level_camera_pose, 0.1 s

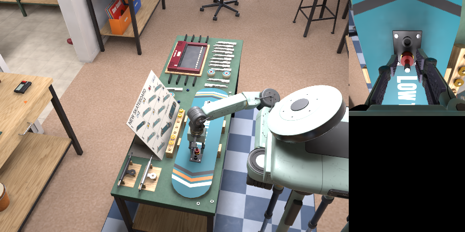R 29 1253 952, -1 100 0, -97 -1 24, 37. Base. Camera 1346, -5 72 69, 100 7 0
R507813488499600500403499524037 B500500500

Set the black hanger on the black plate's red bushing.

R507808488
